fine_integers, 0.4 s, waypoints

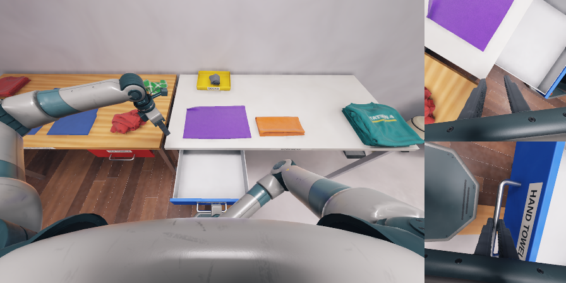R 222 -5 695, 36 9 -93, 93 0 36, 12. L 546 235 1013, 9 -11 -99, -77 -64 0, 40. Base. Head 0 57. Camera 125 2 1567, 54 0 -84, 0 -100 0
22209,-550,69470,20394,20701,4684,1168,54555,23450,101327,27836,-13110,1881,3971,0,0,0,5,9997

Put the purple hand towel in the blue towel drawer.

21308,-823,69411,21126,20473,4411,3368,54516,23435,101349,27836,-13110,1867,3971,8,1,-2,-7,9990
